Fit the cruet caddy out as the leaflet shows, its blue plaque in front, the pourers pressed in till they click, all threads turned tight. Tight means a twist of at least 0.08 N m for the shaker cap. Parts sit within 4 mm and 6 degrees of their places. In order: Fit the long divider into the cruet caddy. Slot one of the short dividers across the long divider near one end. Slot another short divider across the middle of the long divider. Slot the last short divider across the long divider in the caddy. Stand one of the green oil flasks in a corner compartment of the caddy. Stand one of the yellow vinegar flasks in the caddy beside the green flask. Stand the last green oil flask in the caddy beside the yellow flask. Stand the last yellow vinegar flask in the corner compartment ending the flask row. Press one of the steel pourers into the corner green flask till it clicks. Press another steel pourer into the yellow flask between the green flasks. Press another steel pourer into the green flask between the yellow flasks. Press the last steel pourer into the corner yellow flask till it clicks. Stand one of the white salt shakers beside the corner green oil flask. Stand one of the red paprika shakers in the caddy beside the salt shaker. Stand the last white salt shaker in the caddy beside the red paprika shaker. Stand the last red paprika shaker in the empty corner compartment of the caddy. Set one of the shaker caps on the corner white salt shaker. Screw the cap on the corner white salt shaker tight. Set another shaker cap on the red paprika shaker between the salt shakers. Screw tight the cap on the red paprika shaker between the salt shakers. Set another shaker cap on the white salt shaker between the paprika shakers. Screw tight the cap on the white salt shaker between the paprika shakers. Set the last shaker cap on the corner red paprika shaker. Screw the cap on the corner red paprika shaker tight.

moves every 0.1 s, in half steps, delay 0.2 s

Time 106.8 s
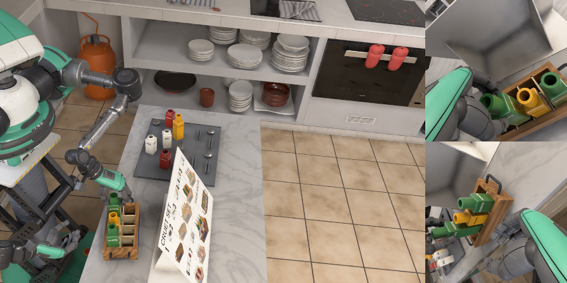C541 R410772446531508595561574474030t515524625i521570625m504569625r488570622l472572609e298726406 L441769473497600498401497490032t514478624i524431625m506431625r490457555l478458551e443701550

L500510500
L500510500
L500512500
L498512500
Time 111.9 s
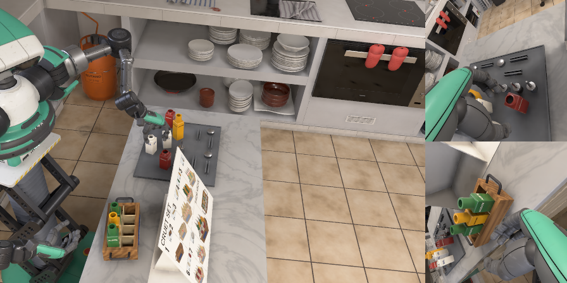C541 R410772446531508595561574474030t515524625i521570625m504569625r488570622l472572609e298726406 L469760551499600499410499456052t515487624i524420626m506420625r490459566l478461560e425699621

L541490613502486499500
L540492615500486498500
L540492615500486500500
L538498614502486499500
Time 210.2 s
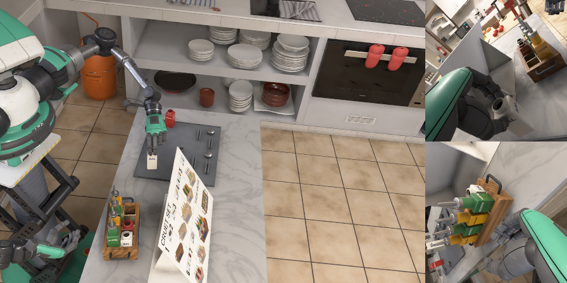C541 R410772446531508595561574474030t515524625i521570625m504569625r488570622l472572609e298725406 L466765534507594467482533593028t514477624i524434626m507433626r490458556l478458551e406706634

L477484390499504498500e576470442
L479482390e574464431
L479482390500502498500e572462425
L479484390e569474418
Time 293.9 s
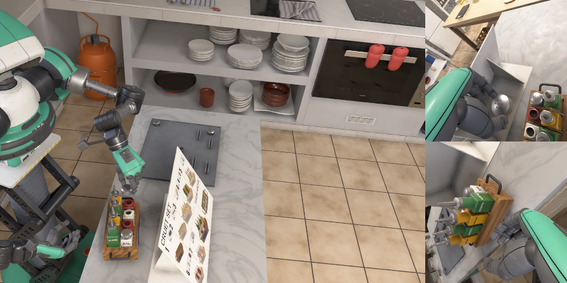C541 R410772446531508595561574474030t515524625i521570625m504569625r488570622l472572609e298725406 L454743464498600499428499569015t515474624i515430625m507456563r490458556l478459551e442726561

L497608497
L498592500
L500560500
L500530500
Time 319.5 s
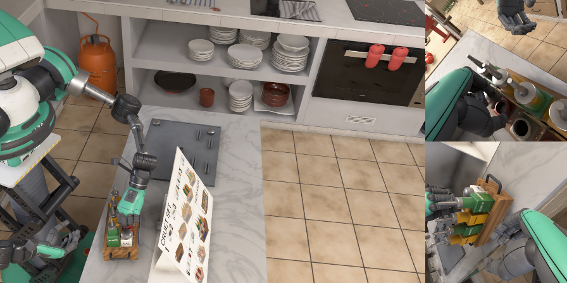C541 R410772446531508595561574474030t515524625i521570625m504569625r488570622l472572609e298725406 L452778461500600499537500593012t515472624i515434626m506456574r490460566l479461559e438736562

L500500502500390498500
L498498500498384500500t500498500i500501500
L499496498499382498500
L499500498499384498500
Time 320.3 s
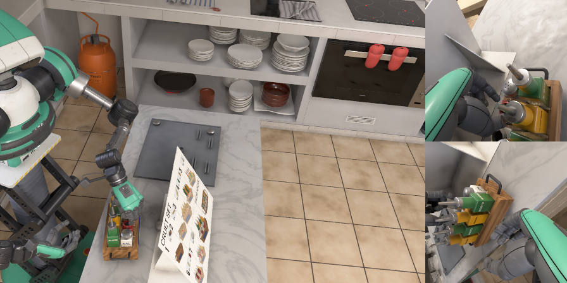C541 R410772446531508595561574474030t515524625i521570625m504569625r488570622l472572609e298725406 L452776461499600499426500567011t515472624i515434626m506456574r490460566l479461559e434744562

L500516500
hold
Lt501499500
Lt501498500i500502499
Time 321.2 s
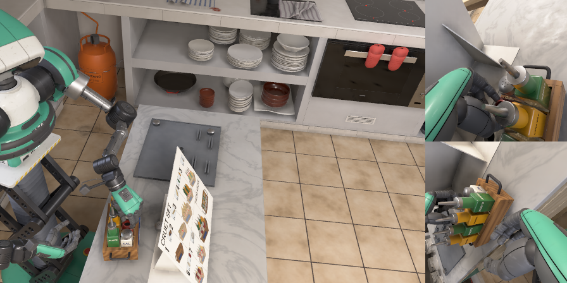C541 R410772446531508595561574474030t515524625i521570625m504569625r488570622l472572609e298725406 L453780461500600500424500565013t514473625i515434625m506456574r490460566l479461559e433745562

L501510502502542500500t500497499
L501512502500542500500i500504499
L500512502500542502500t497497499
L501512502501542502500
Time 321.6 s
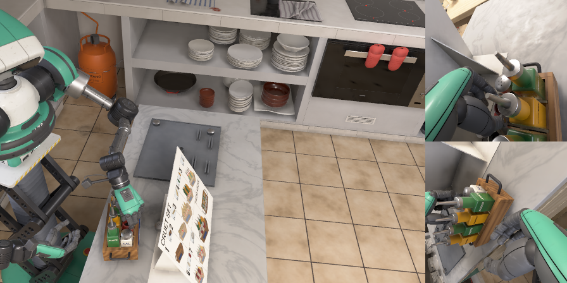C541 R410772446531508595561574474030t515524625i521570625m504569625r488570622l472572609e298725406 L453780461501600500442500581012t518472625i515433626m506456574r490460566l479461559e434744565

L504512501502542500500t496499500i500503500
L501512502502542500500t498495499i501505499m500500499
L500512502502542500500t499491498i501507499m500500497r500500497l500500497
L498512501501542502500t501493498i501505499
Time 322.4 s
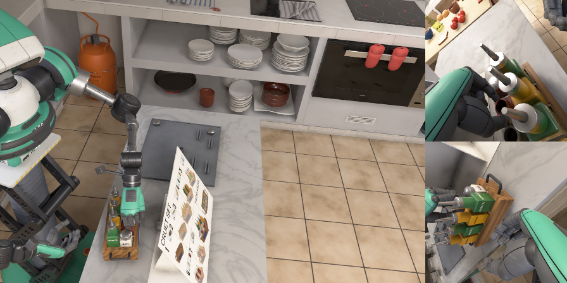C541 R410772446531508595561574474030t515524625i521570625m504569625r488570622l472572609e298725406 L454780461501600499493501600012t518472624i515435625m506456572r490460563l479461557e437740568

L492510500504516501500e504492493
L500500500500496500500e500500502
hold
hold
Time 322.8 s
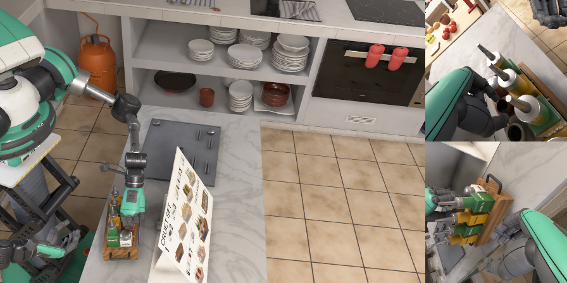C541 R410772446531508595561574474030t515524625i521570625m504569625r488570622l472572609e298725406 L454780461501600499504501600012t517472624i515436625m506456568r490459561l479460555e437739567

hold
hold
L499494498t500497500i500502500
L499486498t500499500i500501500
L498480500t500501500i500499500
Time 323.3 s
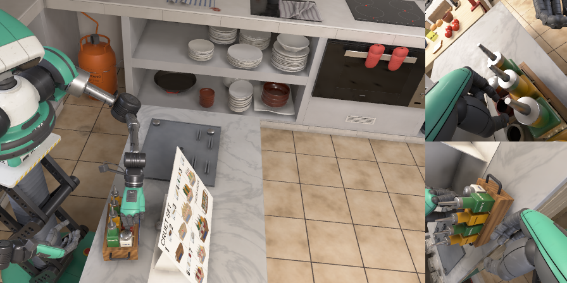C541 R410772446531508595561574474030t515524625i521570625m504569625r488570622l472572609e298725406 L454780461501600498499502600012t517472624i515435625m506456568r490459561l479460555e437740568

L500480500t500502500i500498500
Li500497500m500500501r500500501l500500501
L502494500t499502500m500501503r500500502l500500502
Li500499500m500501504l500501503
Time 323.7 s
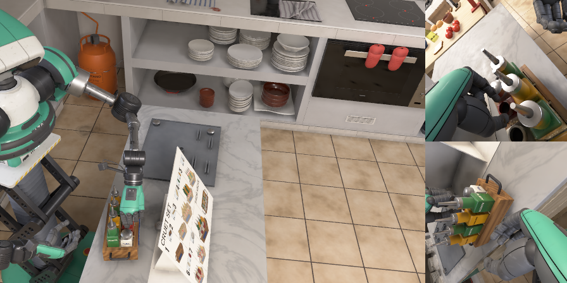C541 R410772446531508595561574474030t515524625i521570625m504569625r488570622l472572609e298725406 L454777461501600498500502600013t517473625i515434625m506456568r490459561l479460555e437739567

Lm500501504r500500502l501501503
Lt499500500m500500502r500500502
L509494506500496500500m500500502r500500502
L527482517500488500500m500499502r500500502l500500501
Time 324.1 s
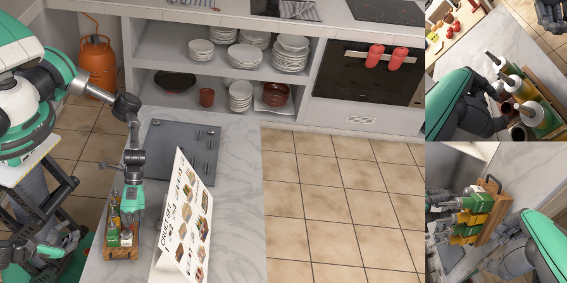C541 R410772446531508595561574474030t515524625i521570625m504569625r488570622l472572609e298725406 L454777461501600498500502600015t516475625i515432625m506457571r490460563l478461558e438738567

L543480527500478500500t500505500i500495500
L550490533502468500500t500509500i500491500
L551504535501460502500
L552510533501458502500
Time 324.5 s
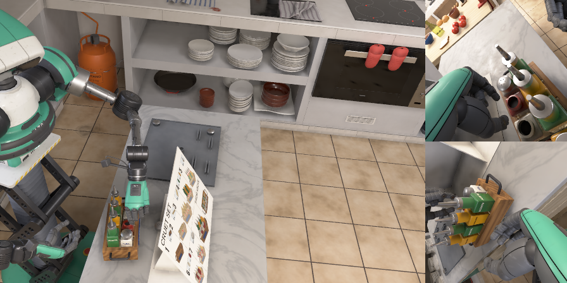C541 R410772446531508595561574474030t515524625i521570625m504569625r488570622l472572609e298725406 L458774464501600499492502600017t515476625i516431626m506457574r490460565l479461559e438737569

L552520533502462500500
L552534533502470500500
L548550530502482500500
L541560524500492500500
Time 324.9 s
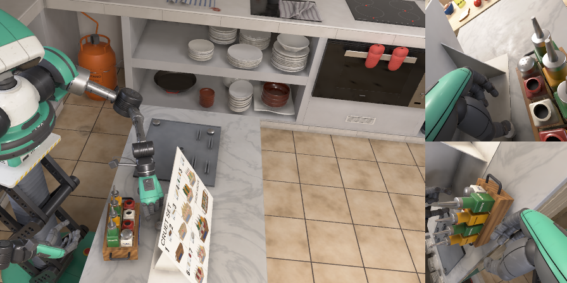C541 R410772446531508595561574474030t515524625i521570625m504569625r488570622l472572609e298725406 L469776470500600500466500594029t515484625i515423626m506456574r490460565l479461559e438738574

L531562516
L520562511
L511548505
hold
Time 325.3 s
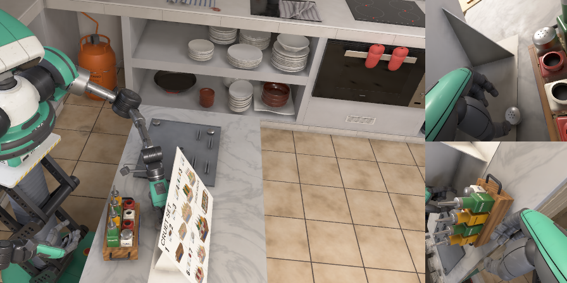C541 R410772446531508595561574474030t515524625i521570625m504569625r488570622l472572609e298725406 L477787475499600500458500591029t515484625i515423625m506456574r490460565l479461559e436741576

L502506500
hold
hold
L500498500
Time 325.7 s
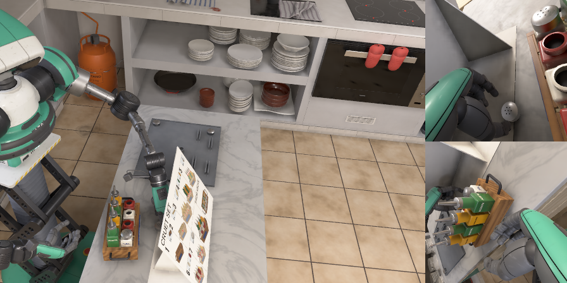C541 R410772446531508595561574474030t515524625i521570625m504569625r488570622l472572609e298725406 L479793476500600500458500591029t515484625i515423625m506456574r490460565l479461559e435743575

hold
hold
L500496500
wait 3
L500520502500498500500
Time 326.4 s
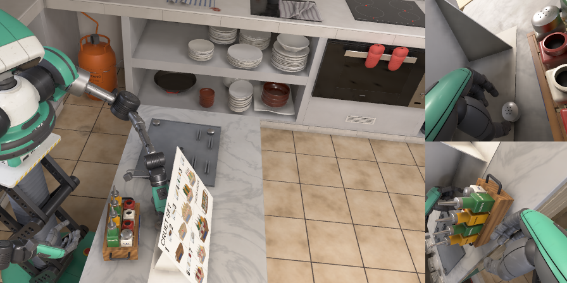C541 R410772446531508595561574474030t515524625i521570625m504569625r488570622l472572609e298725406 L479793476500600500458500591029t515484625i515423625m506456574r490460565l479461559e435743575

L499538504500496500500
L497548503
L498540501e497508497
L498526500
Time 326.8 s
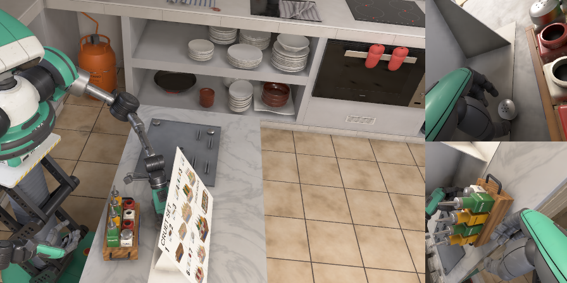C541 R410772446531508595561574474030t515524625i521570625m504569625r488570622l472572609e298725406 L479797477500600500456500590029t515484625i515423625m506456574r490460565l479461559e434744575

hold
hold
Lt500495500i500503500
Lt500493500i500505500
hold
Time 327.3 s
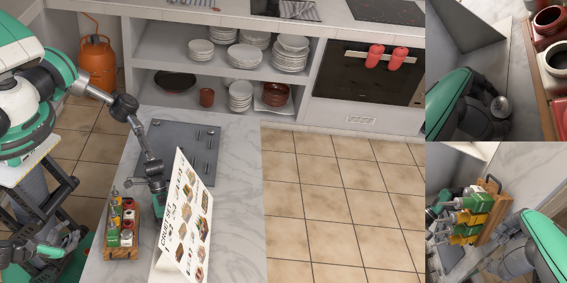C541 R410772446531508595561574474030t515524625i521570625m504569625r488570622l472572609e298725406 L479802477500600500456500590029t515484625i515423625m506456574r490460565l479461559e434745575

Lt500495500i500505500
Lt500495500i500505500
Lt499498500i499502500
Lt500495499i500505499
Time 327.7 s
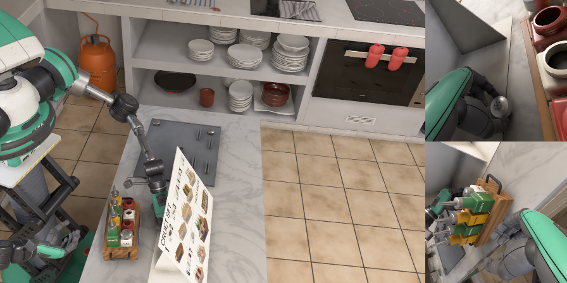C541 R410772446531508595561574474030t515524625i521570625m504569625r488570622l472572609e298725406 L479802476500600500456500590019t515477625i516429626m506456574r490460565l479461559e434745575

Lt501490497i501510497m500500497r500500498l500500498
Lt501486496i502515496r500500497l501500497
Li502514497m500500497
Lt501486497m500500497r500500497l501499497
Lm500500497r500500497
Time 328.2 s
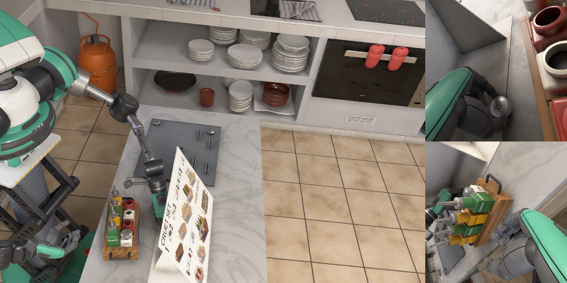C541 R410772446531508595561574474030t515524625i521570625m504569625r488570622l472572609e298725406 L479802476500600500456500590017t515475624i515430625m506456572r490460564l479461558e434745575

Lm500500497l500500498
Lm500500497r500500497l500500498
L500484500
L498456500m500500497r499499497l500499498
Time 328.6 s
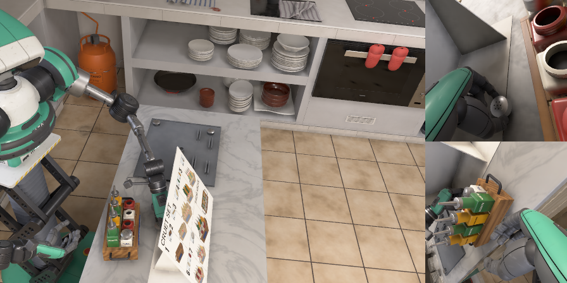C541 R410772446531508595561574474030t515524625i521570625m504569625r488570622l472572609e298725406 L479802477500600500456500590016t515475624i516430625m506456568r491460560l479460555e434745575

L498430500
L494422499
L487422495m500499498r500499499l500499499
L479420487
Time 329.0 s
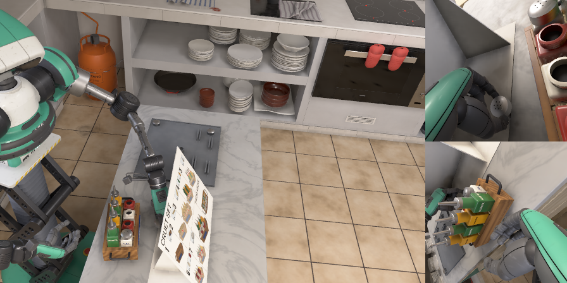C541 R410772446531508595561574474030t515524625i521570625m504569625r488570622l472572609e298725406 L479795476500600500456500590016t515475624i516430625m506456565r490459557l479459552e435743576

L468424480502496500500
L455432473502490500500r500498499l500500499
L442446466500482500500
L433460461500476500500
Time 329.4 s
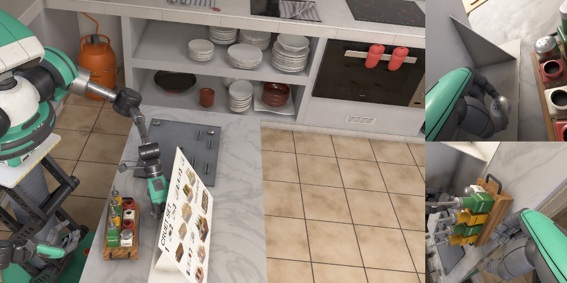C541 R410772446531508595561574474030t515524625i521570625m504569625r488570622l472572609e298725406 L475779474500600500456500590017t515475624i516430625m506455563r490458556l478458551e437739576

L429474460500472500500e501500463
L431486461500468500500
L441500465500470500500
L455520475500476500500
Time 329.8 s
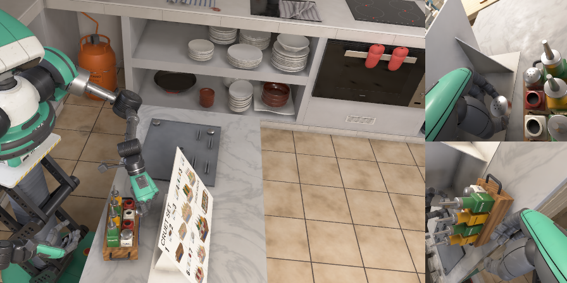C541 R410772446531508595561574474030t515524625i521570625m504569625r488570622l472572609e298725406 L462771467500600500443500582017t515475624i516430625m506455563r490457556l478458551e438738570

L473524485500486500500
hold
L498502500
hold
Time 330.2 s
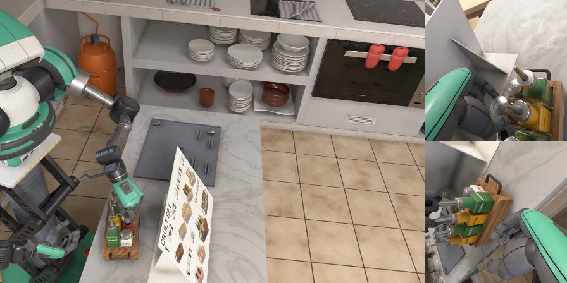C541 R410772446531508595561574474030t515524625i521570625m504569625r488570622l472572609e298725406 L452773462500600500430500571017t515475624i516430625m506455563r490457556l478458551e436741564

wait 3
L500500500
L500502500
hold
hold
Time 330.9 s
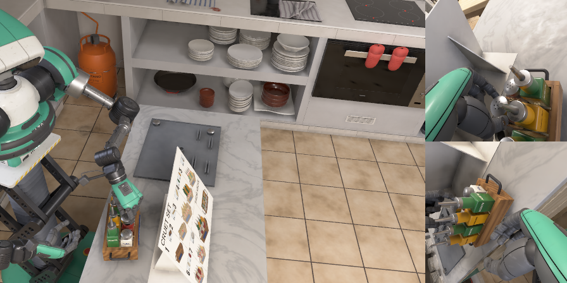C541 R410772446531508595561574474030t515524625i521570625m504569625r488570622l472572609e298725406 L452773462500600500430500571017t515475624i516430625m506455563r490457556l478458551e436741563

hold
L500502502
L500504502
L500508502
L500508500
L500510500
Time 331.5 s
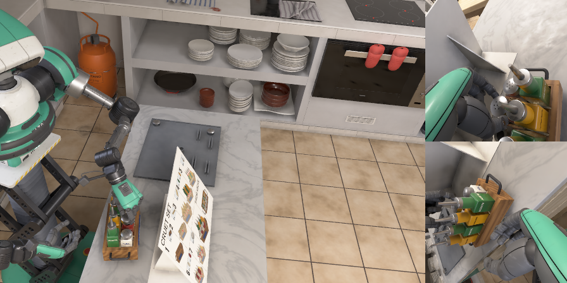C541 R410772446531508595561574474030t515524625i521570625m504569625r488570622l472572609e298725406 L452774462500600500430500571017t515475624i516430625m506455563r490457556l478458551e436742564

L500508500
L500510502
L500508502
L500510500
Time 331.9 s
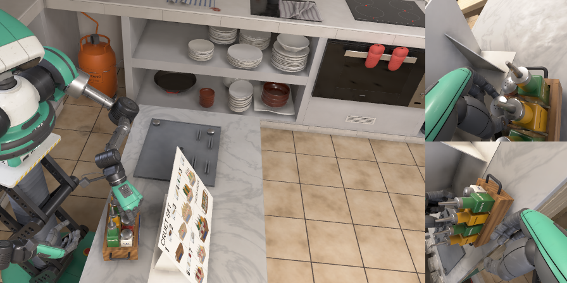C541 R410772446531508595561574474030t515524625i521570625m504569625r488570622l472572609e298725406 L452776462500600500430500571017t515475624i516430625m506455563r490457556l478458551e435742564

L500508500
L500506500
L500506500
L500506500
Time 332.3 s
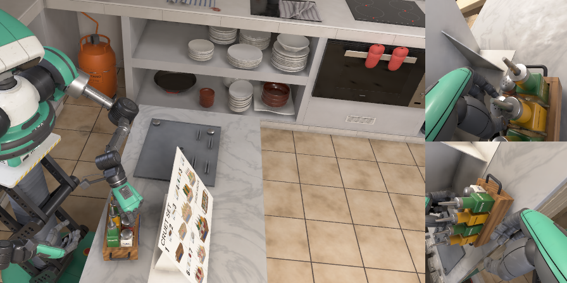C541 R410772446531508595561574474030t515524625i521570625m504569625r488570622l472572609e298725406 L452778462500600500430500571017t515475624i516430625m506455563r490457556l478458551e435743564

hold
hold
Lt501493499i500507499
L500500500t500501500i500501500
L500498500i500499500
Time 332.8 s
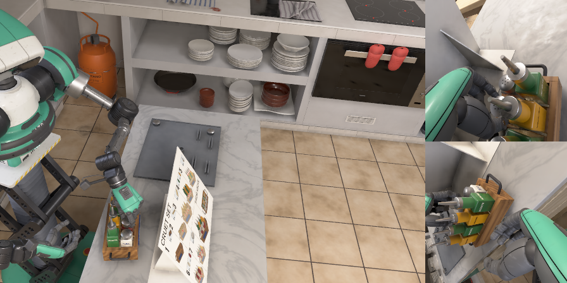C541 R410772446531508595561574474030t515524625i521570625m504569625r488570622l472572609e298725406 L452779462500600500430500571017t515475624i516430625m506455563r490457556l478458551e435743564

L500494500500498500500t500501500i501498500
L501476496500490500500t500501500i500498500
L501460494500482500500t500502500i500497500
L501466494t500503500
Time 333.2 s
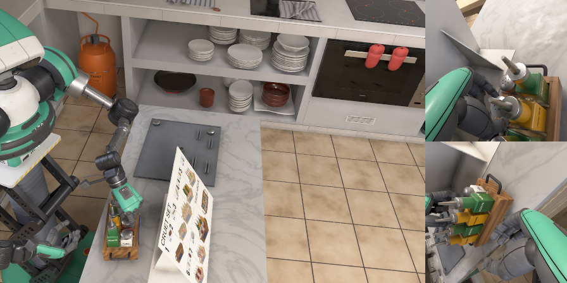C541 R410772446531508595561574474030t515524625i521570625m504569625r488570622l472572609e298725406 L452778462500600500429500570020t515477624i516428626m506455563r490457556l478458551e435743564

L500486498502494500500t500503500i500499500m500501504r500501502l500501501
Lm500502507r500502506l501502505
Lt500496500i499503500m500501511r500503510l501502509
Lt500494500i499506500
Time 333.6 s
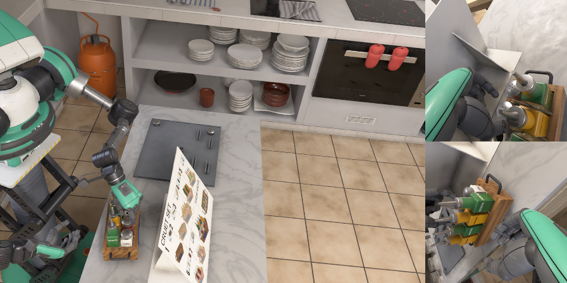C541 R410772446531508595561574474030t515524625i521570625m504569625r488570622l472572609e298725406 L452773461500600500424499564024t515480624i515426626m506456565r490457557l478459551e435742561

L500500500i500506500
hold
Lt501492498i501509498m500500498r500500499l500500499
Lt500499500i500501500m499500500r500500501l501500500
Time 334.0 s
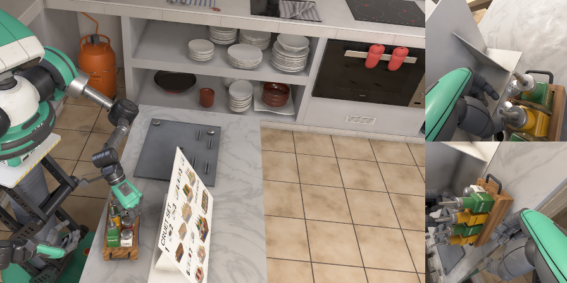C541 R410772446531508595561574474030t515524625i521570625m504569625r488570622l472572609e298725406 L452773461500600501424499564015t515475624i515431626m506457574r490460566l479461560e435742561

Lt500499500i500501500m500500501r500500501
Lt500501500i500501500m500500501r500500501
L500502500t500494499i500508498m500500498r500500498l500500498
L500510500t500499500i500501500m500499500r500500499l499500500
L500520500500508500500t500496499i500503499m500500499r500500499l500500499
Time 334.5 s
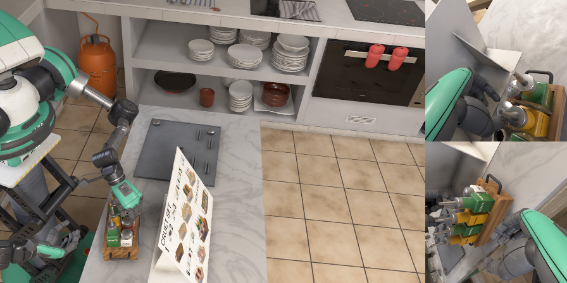C541 R410772446531508595561574474030t515524625i521570625m504569625r488570622l472572609e298725406 L452773461500600501424499565011t515472624i516434625m506457574r490460566l479461560e435742561

L500518502500546500500t500503501i500496501m500500501r500500501l500500501e509492531
L500510502500588500500m500500501
L501510502500614502500t500504501
L503508503500618502500t499503501i499499500e516468518
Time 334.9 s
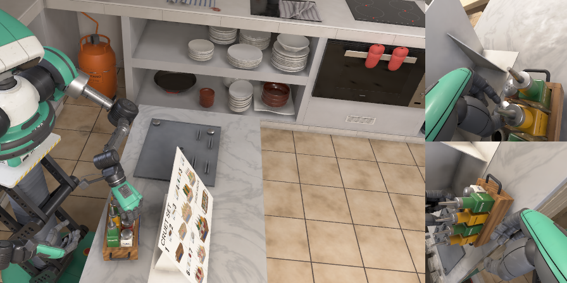C541 R410772446531508595562574474030t515524625i521570625m504569625r488570622l472572609e298725406 L452775461500600501431499573006t515469623i516438624m506457573r490460565l479461559e436742563

L504506501498616501500e514470491
L504506501498612501500t498502501i499499500
L500504500497582503500
L500504500498540501500
